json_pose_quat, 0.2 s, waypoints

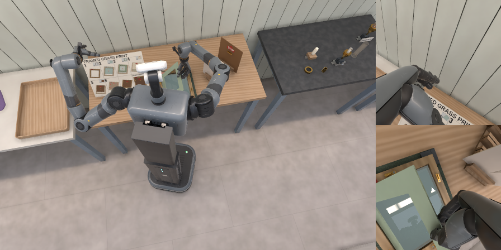R 495 -5 146, -64 38 -67, 39 -59 -70, 0, tips 17 39 123, 24 53 125, 6 51 125, -13 49 121. L 352 489 470, 63 -40 -67, -41 -90 14, 96, tips 17 13 122, 29 -106 123, 6 -107 125, -18 -107 121. Base. Camera -449 -226 1529, 38 6 -92, 17 -99 0
{"right": {"position": [0.495, -0.005, 0.146], "rotation": [0.316, -0.855, -0.322, 0.256], "gripper": 0.000, "thumb": [0.017, 0.039, 0.123], "index": [0.024, 0.053, 0.125], "middle": [0.006, 0.051, 0.125], "ring": [-0.013, 0.049, 0.121]}, "left": {"position": [0.352, 0.489, 0.470], "rotation": [0.150, 0.897, -0.168, 0.381], "gripper": 0.096, "thumb": [0.017, 0.013, 0.122], "index": [0.029, -0.106, 0.123], "middle": [0.006, -0.107, 0.125], "ring": [-0.018, -0.107, 0.121]}, "base": [0.000, 0.000, 0.000]}

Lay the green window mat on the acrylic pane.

{"right": {"position": [0.495, -0.003, 0.146], "rotation": [0.317, -0.855, -0.325, 0.251], "thumb": [0.017, 0.042, 0.121], "index": [0.024, 0.050, 0.124], "middle": [0.006, 0.051, 0.124]}, "left": {"position": [0.352, 0.488, 0.470]}, "base": [0.000, 0.000, -0.001]}
